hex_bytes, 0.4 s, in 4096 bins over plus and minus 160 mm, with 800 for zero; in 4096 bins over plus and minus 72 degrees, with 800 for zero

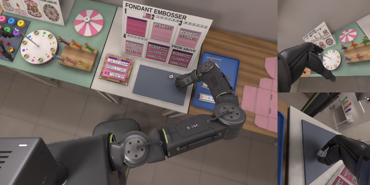R 220 883 226, -12 97 23, -87 0 -49, 12, tips 13 22 104, 13 57 106, 5 37 63, -9 34 55, -18 32 50. L -499 559 291, 0 100 0, 17 0 -99, 81, tips 13 10 103, 18 -89 104, 3 -90 105, -11 -90 102, -24 -88 86. Base. Camera 909, -1 98 20, 100 1 0

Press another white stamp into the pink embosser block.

800800800800800800E3B7FD81780D8017C3800800800800800800800800800800800800800800800800000800800800800800800800800800800800800800800800800800800
